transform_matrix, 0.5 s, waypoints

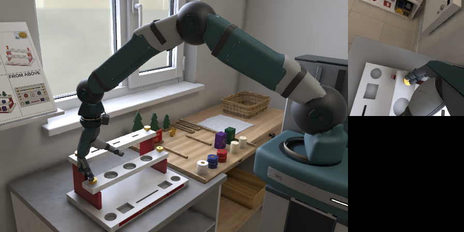R 288 -509 962, -52 27 -81, 71 -40 -59, 96, tips 15 -12 123, 24 104 125, 7 103 126. Base. Camera 763 197 1439, -70 -63 -35, -68 73 3
matrix: 0.482 0.706 -0.519 0.288 0.876 -0.398 0.273 -0.509 -0.014 -0.587 -0.810 0.962; gripper: 0.096; thumb: 0.015 -0.012 0.123; index: 0.024 0.104 0.125; middle: 0.007 0.103 0.126
base: 0.000 0.000 0.000

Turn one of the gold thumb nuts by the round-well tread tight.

matrix: 0.997 -0.062 0.052 0.327 -0.081 -0.800 0.594 -0.486 0.005 -0.596 -0.803 0.955; thumb: 0.015 -0.012 0.124; index: 0.023 0.109 0.123; middle: 0.006 0.113 0.124
